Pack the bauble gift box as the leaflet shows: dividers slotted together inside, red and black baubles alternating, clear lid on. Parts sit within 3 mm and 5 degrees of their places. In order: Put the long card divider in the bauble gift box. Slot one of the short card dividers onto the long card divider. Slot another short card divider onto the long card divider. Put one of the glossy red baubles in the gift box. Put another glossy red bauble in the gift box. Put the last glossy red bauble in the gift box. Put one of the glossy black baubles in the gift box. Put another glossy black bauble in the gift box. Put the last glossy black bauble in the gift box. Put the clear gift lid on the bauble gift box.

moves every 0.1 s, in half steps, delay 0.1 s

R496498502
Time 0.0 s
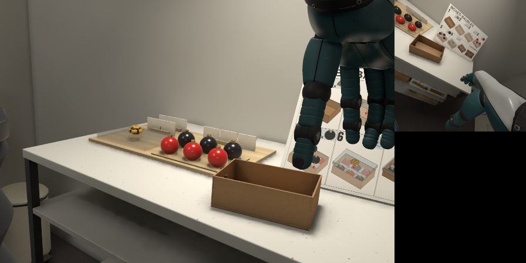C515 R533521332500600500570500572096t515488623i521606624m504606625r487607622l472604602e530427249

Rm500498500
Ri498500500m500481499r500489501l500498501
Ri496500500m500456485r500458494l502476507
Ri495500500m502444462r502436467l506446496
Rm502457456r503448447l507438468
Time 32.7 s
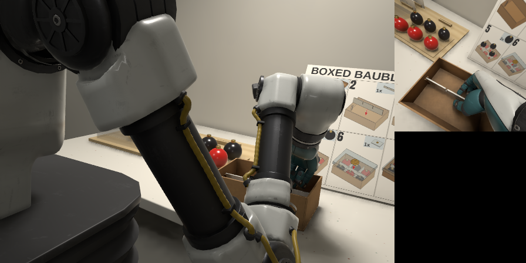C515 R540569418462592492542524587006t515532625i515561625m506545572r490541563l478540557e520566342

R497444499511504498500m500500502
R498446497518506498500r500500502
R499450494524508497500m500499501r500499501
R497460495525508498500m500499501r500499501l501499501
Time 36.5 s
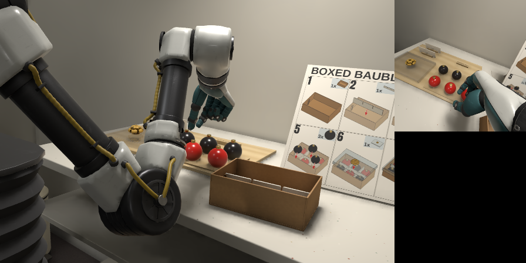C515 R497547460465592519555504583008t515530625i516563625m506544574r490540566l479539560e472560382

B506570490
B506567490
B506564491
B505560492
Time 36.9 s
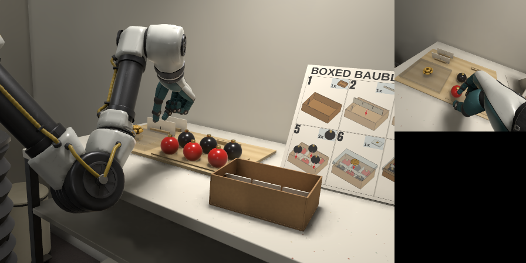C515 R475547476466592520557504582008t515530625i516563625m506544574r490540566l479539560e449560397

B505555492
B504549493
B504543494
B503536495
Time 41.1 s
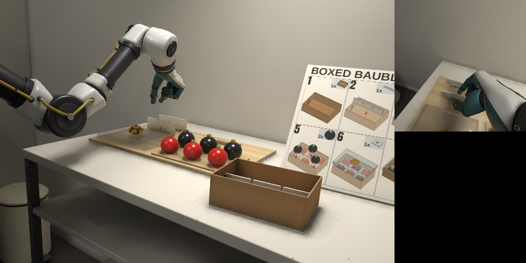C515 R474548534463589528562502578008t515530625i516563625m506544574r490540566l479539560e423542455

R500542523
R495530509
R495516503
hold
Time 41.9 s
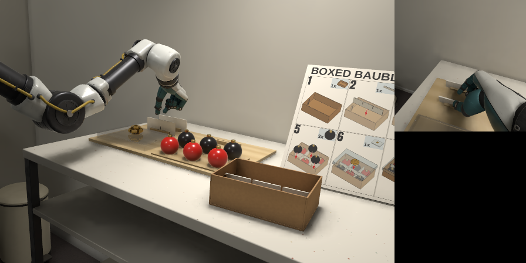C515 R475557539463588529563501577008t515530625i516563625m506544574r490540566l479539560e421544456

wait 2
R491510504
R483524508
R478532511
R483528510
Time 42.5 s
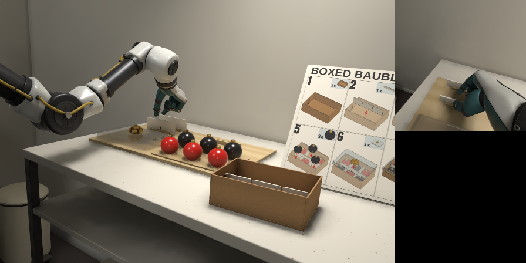C515 R473560540463588529563501577008t515530625i516563625m506544574r490540566l479539560e419546456

R485522508
R488516505
R493506502
hold
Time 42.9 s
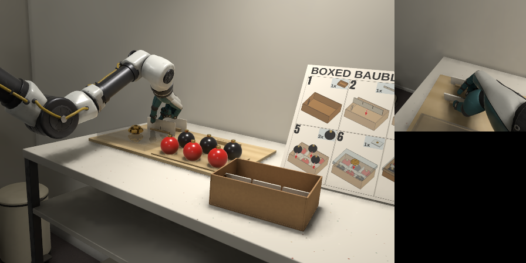C515 R471565541463588529563501577008t515530625i516563625m506544574r490540566l479539560e417547456

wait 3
Rt500507500i500496500
hold
Ri500495500
Rt500506500i500495500
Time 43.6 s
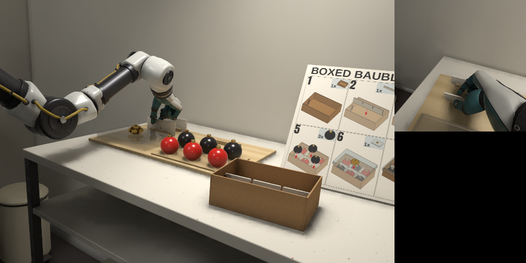C515 R471565541463588529563501577001t515536625i516560625m506544574r490540566l479539560e417547456

Rt500505500i501495500
Rt500506500i501495500
Ri501495500
Rt500505498i500496498
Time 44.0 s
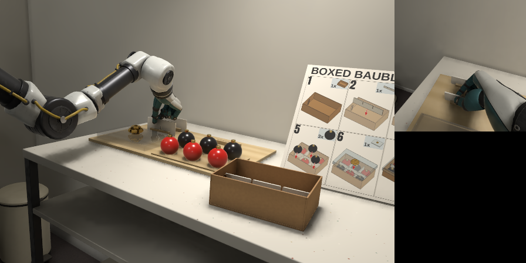C515 R471565541463588529563501577000t515540625i516556626m506544574r490540566l479539560e417547456

Rt501507497i501494497m500500497r500500497l500500498
R498498499
Rt501509498i501493498m500500497l501500497
Ri501492498m500500497r500500497
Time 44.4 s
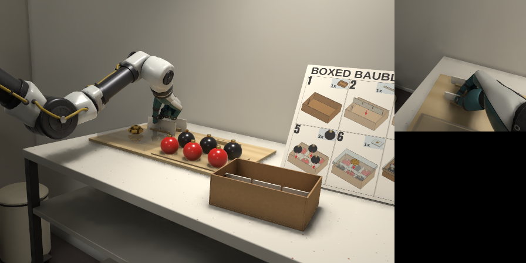C515 R471565541463588529563501577000t515541624i516555625m506544572r491540564l479539558e417547456

Rt500508498m500500497l500500498
hold
Rm500500497r499501498l500501498
hold
hold
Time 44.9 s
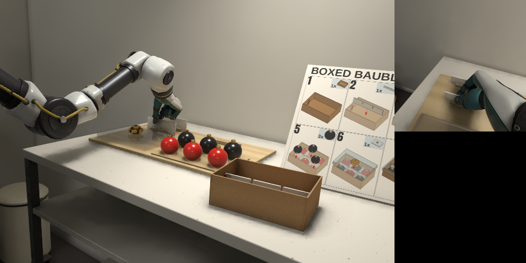C515 R471565541463588529563501577000t515541625i516555626m506544567r490541560l479540554e417547456

Rr500501499l500501499
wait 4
R496482499
R499464498
R502438492500502500500
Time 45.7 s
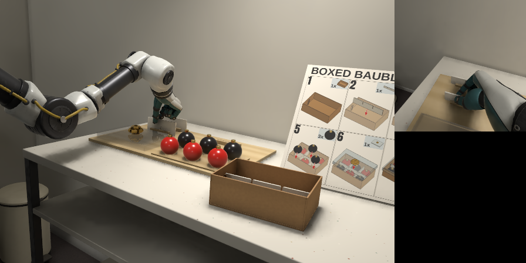C515 R471564541463588529563501577000t515542625i516555626m506544567r490541559l478541554e418546457

R509424482500506500500
R525420461500514500500
R541426439500520500500
R553446419498526499500
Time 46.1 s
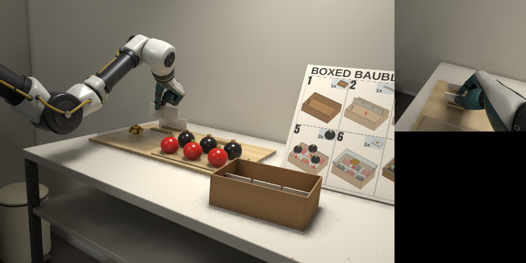C515 R475549536465588532569501573000t515542625i516555626m506544566r490541559l478541554e423544454

R559468412498530499500
R562484409500532500500
R562492407500532500500
R562494407498532499500
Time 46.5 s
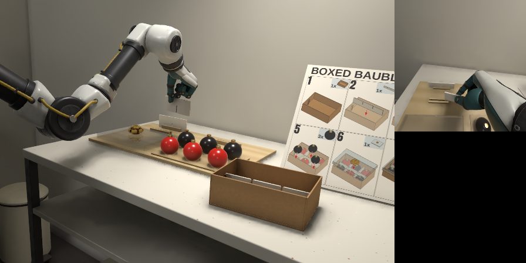C515 R488544518473588538582501557000t515542625i516555626m506544566r490541559l478541554e430547441

R562494407498534499500
R562494407500534500500
R562494407501534498500
R562494407499534498500
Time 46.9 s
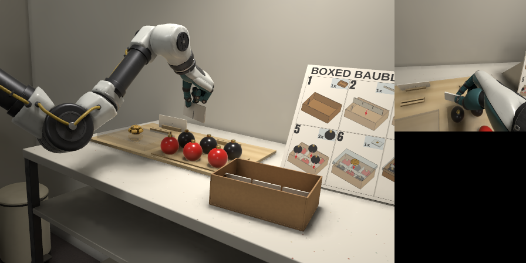C515 R501543499483589543593501536000t515542625i516555626m506544566r490541559l478541554e436547424

R562494407498534499500
R562494409500534500500
R560496406500534500500
R558496406500534500500
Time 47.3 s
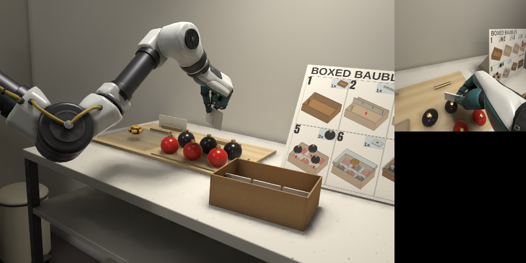C515 R515543480494589546599501512000t515542625i516555626m506544566r490541559l478541554e441543408

R557496405500534500500t502508498
R553496402499534498500
R550496400499534498500
R546496398500534500500
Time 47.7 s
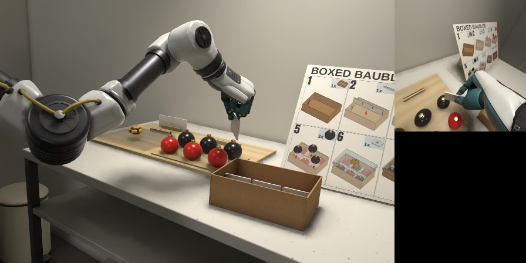C515 R528543460505589546599500488000t515542625i516555626m506544566r490541559l478541554e444536393

R544496400500534500500
R542496399500534500500
R540498397500534500500
R538500398501532498500
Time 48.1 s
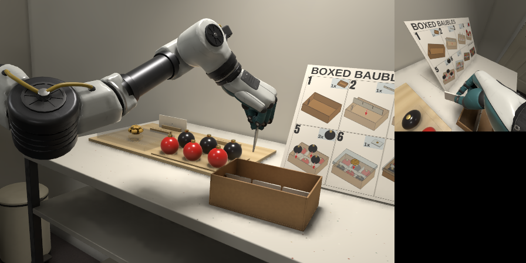C515 R538543439516589543593501464000t515542625i516555626m506544566r490541559l478541554e444526379

R535504402501532498500
R528510419500526500500
R520516441500518500500
R509520467498510499500
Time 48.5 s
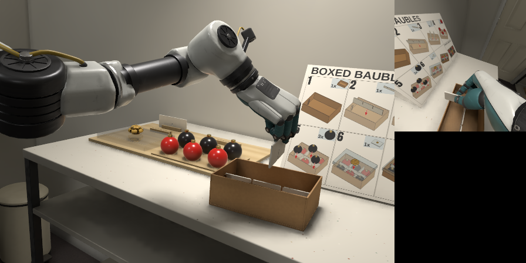C515 R545545421524588540585501447000t515542625i516555626m506544566r490541559l478541554e444518371

R500520485
R497512497500502500500
hold
hold
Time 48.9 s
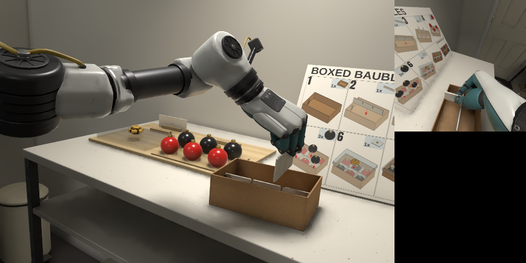C515 R546549418526588539583501444000t515542625i516555626m506544566r490541559l478541554e443519371

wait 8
R496494499
hold
hold
hold
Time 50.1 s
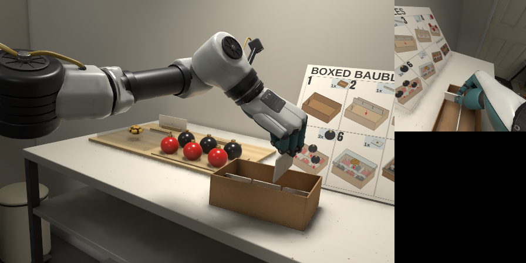C515 R546549418526589539583501444000t515542625i516555626m506544566r490541559l478541554e443519371

R498502501499498498500
R499508502497496495500
R498514501
R498514501
R496520499
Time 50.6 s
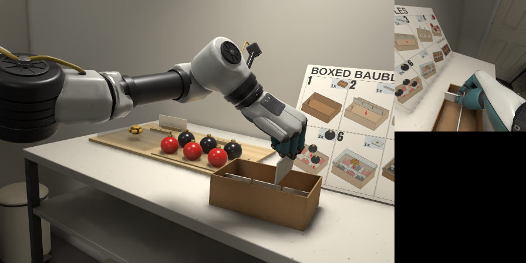C515 R547551418527588538584498445000t515542625i516555626m506544566r490541559l478541554e443522371

R496526499
R496528499
R496528501
R496520499
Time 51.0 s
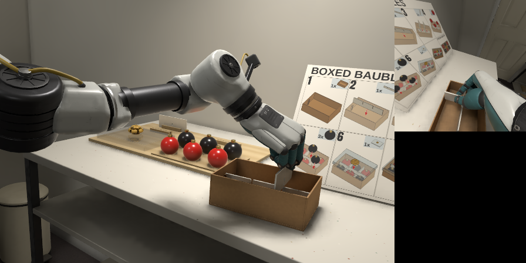C515 R547557418527588538584498445000t515542625i516555626m506544566r490541559l478541554e442526373

R496512499
R496504499
hold
hold
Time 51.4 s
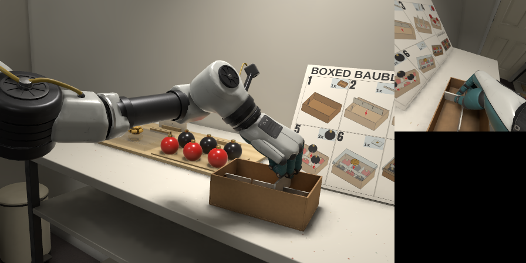C515 R547560418527588538584498445000t515542625i516555626m506544566r490541559l478541554e441527373

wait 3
R496500499
R496504499
R496508501
R496508501
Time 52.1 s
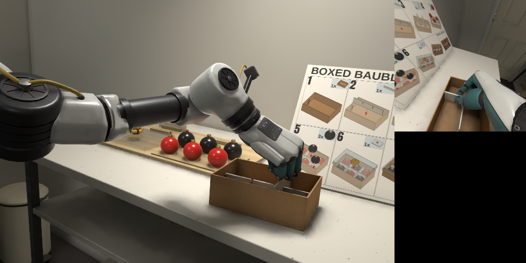C515 R547562418527588538584498445000t515542625i516555626m506544566r490541559l478541554e441528374

R496508499
R498508499
R498506499
R496506499
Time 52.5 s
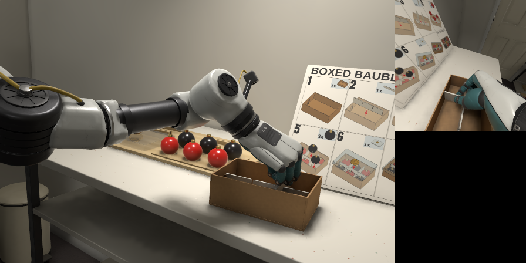C515 R547564418527588538584498445000t515542625i516555626m506544566r490541559l478541554e440530375

R496508499
R496508499
R496508501
R496504501
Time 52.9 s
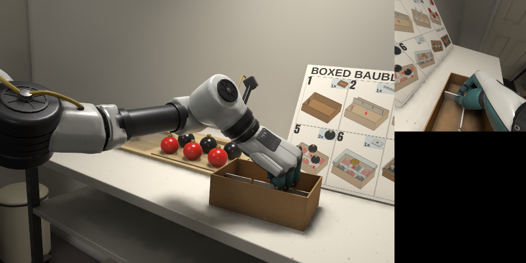C515 R546567418527588538584498445000t515542625i516555626m506544566r490541559l478541554e440531375

hold
R498496499
R498496499
hold
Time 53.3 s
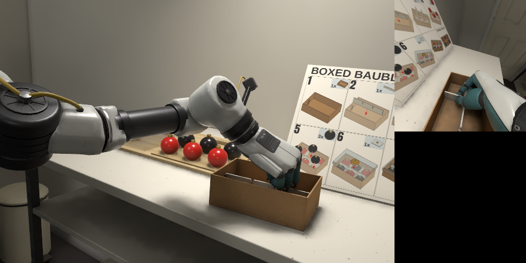C515 R547567418527588538584498445000t515542625i516555626m506544566r490541559l478541554e440532375

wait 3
Rt500505499i501495499
Rt500501500i500499500
Rt500498500i500502500
Rt500496500i499504500
Rt500491499i499508499m500500501r500500501l500500501
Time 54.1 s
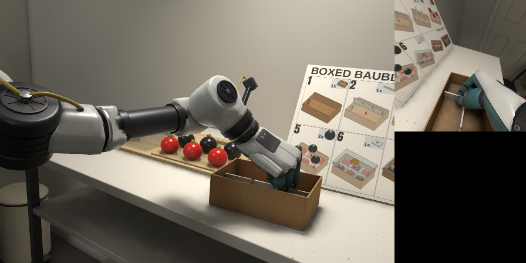C515 R546567418527588538584498445000t515540626i516556626m506544566r490541559l478541554e440532375

Rt500488499i499510499m500499503r500500502l500498503
Rt500492499i500505499m500498504r500500503l500499504
Ri500501500m500498504r500500503
Rm500499503r500500503l501499502
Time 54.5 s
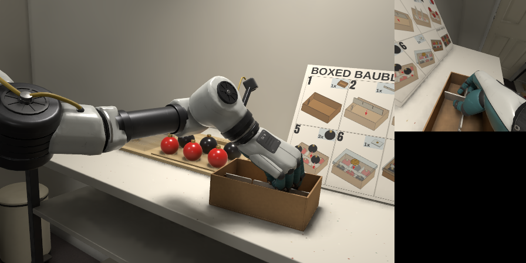C515 R547567418527588538584498445009t515530625i515565625m507542570r490541562l478540557e440532375

Rm500500502l501500502
Rr500500502
Rt500501500m500501501l500500501
R496490499m500501501r500499501
R496476499m500501501r500499501
R495458505m500501501
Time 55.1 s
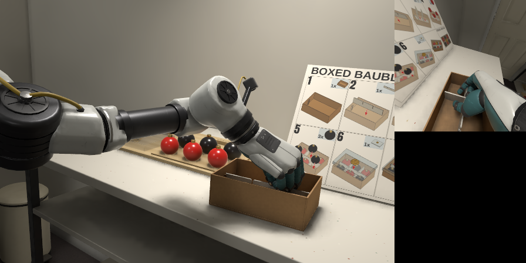C515 R546566418527588538584498445008t515530624i515564625m507543573r490541565l478539559e440531374

R490442516500496500500m500501501
R480434534500488500500
R467436560498480501500
R457446582495474503500
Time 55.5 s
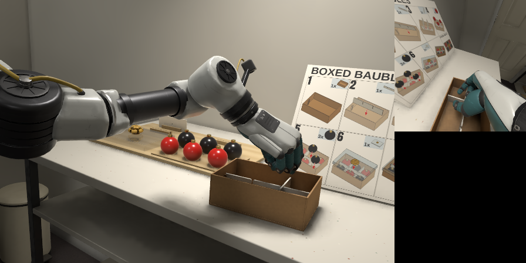C515 R544555423525589539586498450008t515531624i515563625m507543574r490540566l478539559e442525373

R452456595495470503500
R452466601496468501500
R450472600498466501500
R450476602496466501500
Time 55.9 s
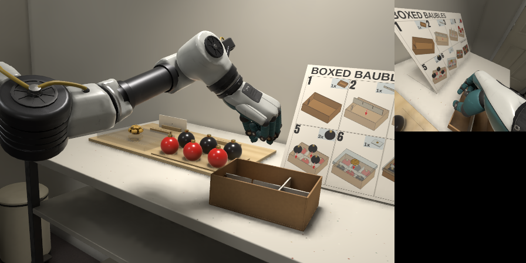C515 R535548443515590540595498469008t515531624i515563625m507543574r490540566l478539559e443533384

R450478600496468501500
R450480602496468501500
R449480604496466501500
R450484602496468501500
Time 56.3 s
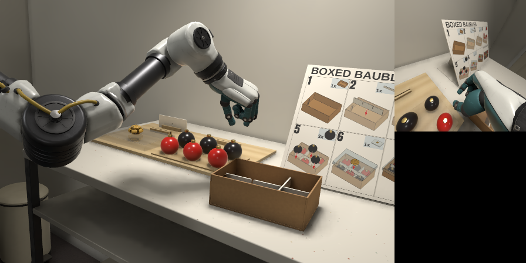C515 R525544464505592540600498492008t515531624i515563625m507543574r490540566l478539559e442541404

R450486601496468501500
R448488602496468499500
R448488602496468499500
R448492602494468498500
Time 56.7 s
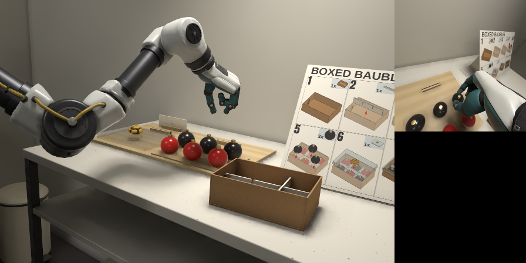C515 R514542485496593537599498515008t515531624i515563625m507543574r490540566l478539559e439544425

R447494604494466498500
R448496602496466499500
R448498602496468499500
R450498602497468497500
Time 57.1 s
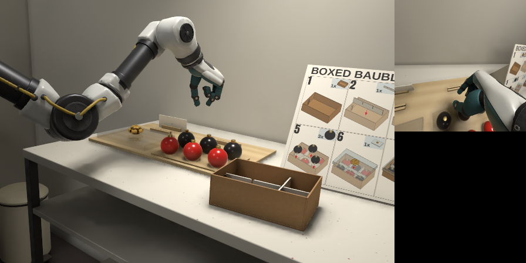C515 R504542506488594531592499538008t515531624i515563625m507543574r490540566l478539559e433541444

R447502604497468497500
R448504602497468497500
R448506602497468497500
R448510602497468497500
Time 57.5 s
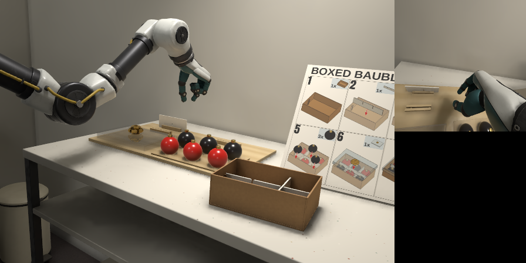C515 R494543527483595525581499558008t515531624i515563625m507543574r490540566l478539559e426535459

R448518600497470495500
R451528590499472496500
R457536573499478498500
R469538552499486498500
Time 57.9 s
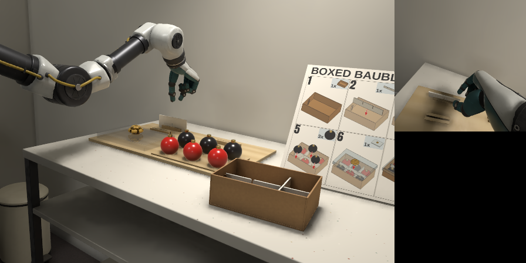C515 R484548547480596519567499574008t515531624i515563625m507543574r490540566l478539559e421527469

R482534528501492498500
R491526512
R493514502
hold
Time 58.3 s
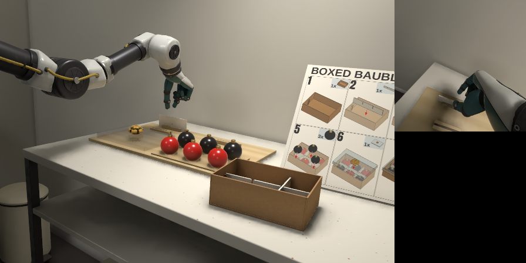C515 R481555552480596517563499578008t515531624i515563625m507543574r490540566l478539559e420527470

hold
hold
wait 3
R494510500
R491526504
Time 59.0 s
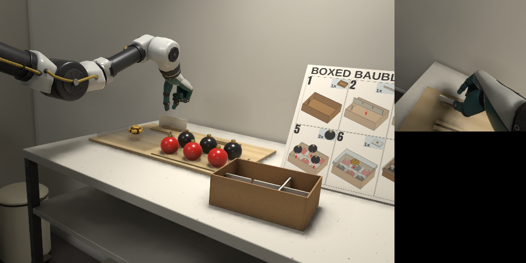C515 R481556552480596518563499577008t515531624i515563625m507543574r490540566l478539559e419527470

R488536505
R490532506
R491526504
R493518502
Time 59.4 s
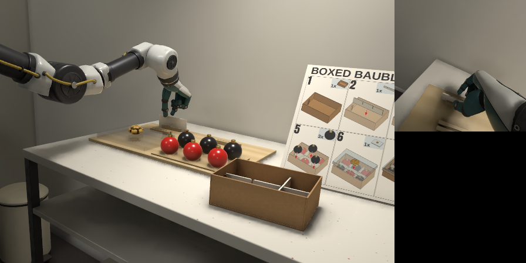C515 R479563554480596517563499578008t515531624i515563625m507543574r490540566l478539559e418529470

R496508501
hold
hold
hold
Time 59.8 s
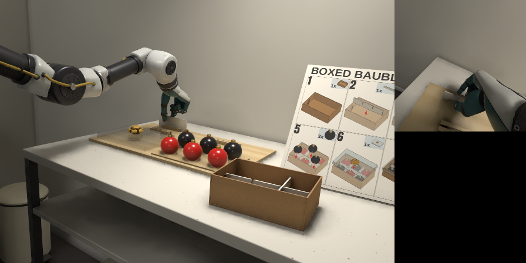C515 R479565554480596518563499578008t515531624i515563625m507543574r490540566l478539559e417530470

hold
Rt500505500i500495500
hold
Rt500505500i501495500
Rt500505500i501494500
Rt500504500
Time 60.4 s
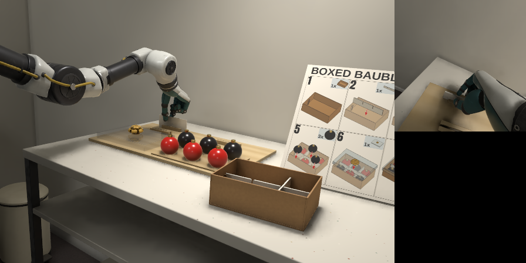C515 R479565554480596518563499577000t515536625i516558626m507544574r490540566l478539559e417530470

Rt499505500i500494500
Rt499505500i500495500
Rt500501499i500497499
R497496497t501505498i501494498m500500499r500500499l501500499
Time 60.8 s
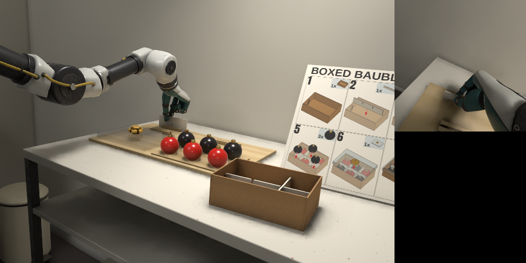C515 R479565554480596518563499577000t515539625i516554626m507544574r490540566l478539559e417530470

Rt501506497i501494497m500500497r500500497l501500497
R496496499t501508498i501493498
Rm500500497r500500497
Rt500506498m500500497r500500497l500500498
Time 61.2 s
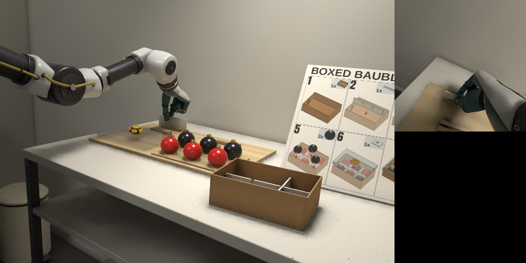C515 R479565554480596518563499577000t515540624i516554626m507544571r490540563l479539557e417530470

Rm500500497
hold
Rm500500498r500501498l500501499
hold
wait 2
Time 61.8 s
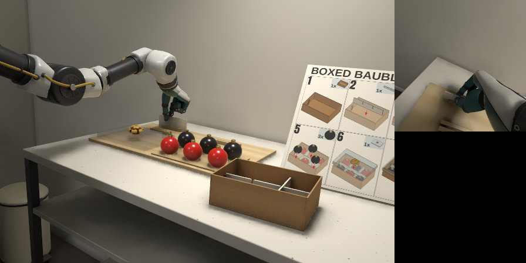C515 R479565554480596518563499577000t515539624i516553626m507544567r490541559l479540554e417530470

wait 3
R496480499
R497460497
R501432490500502500500
R506418477498508499500
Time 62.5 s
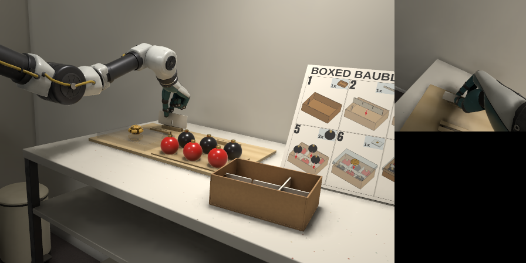C515 R479559553480596518564499577000t515539624i516553626m507544567r490541559l479540554e418529470

R519412453498516499500
R527420429500522500500
R535438408500528500500
R540456397500534500500t502507499r499501500l500501499
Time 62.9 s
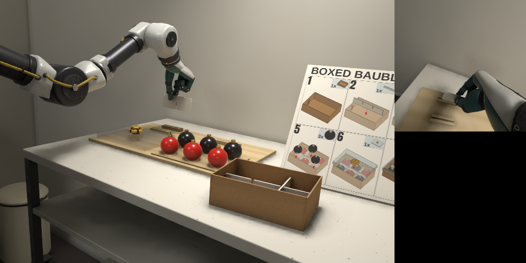C515 R485543540484597521574498567000t515539624i516553626m507544567r490541559l479540554e421532466

R541472393499536502500
R544478390499536502500
R544482390498536501500
R544484390498536499500
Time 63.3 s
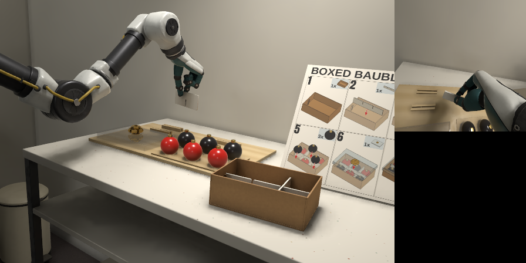C515 R494538518489596524589499546000t515540625i516553626m507544567r490542559l478541554e427539455

R544486390498536499500
R542490389500536500500
R542492389499536502500
R544494390498536501500
